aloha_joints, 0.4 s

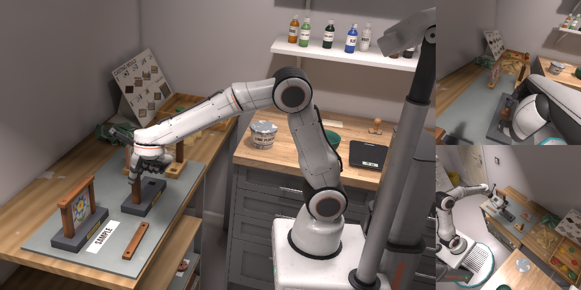R joints -2 17 104 -72 73 123, 656 -145 158, 39 -13 -91, -27 -96 2, 21, tips 21 37 177, 21 96 178, 9 63 94, -14 60 84, -31 57 76. Torso joints 501. Base. Camera 350 1090 981, 3 -87 -48, -100 -6 6
[-0.041, 0.305, 1.817, -1.250, 1.268, 2.149, 0.16, 0.021, 0.037, 0.177, 0.021, 0.096, 0.178, 0.009, 0.063, 0.094, -0.014, 0.060, 0.084, -0.031, 0.057, 0.076, 0.501, 0.000, 0.000, 0.000]

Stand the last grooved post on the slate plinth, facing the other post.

[-0.042, 0.273, 1.787, -1.242, 1.317, 2.078, 0.19, 0.022, 0.033, 0.176, 0.022, 0.099, 0.178, 0.008, 0.062, 0.105, -0.014, 0.057, 0.093, -0.030, 0.054, 0.082, 0.501, 0.000, 0.000, 0.000]
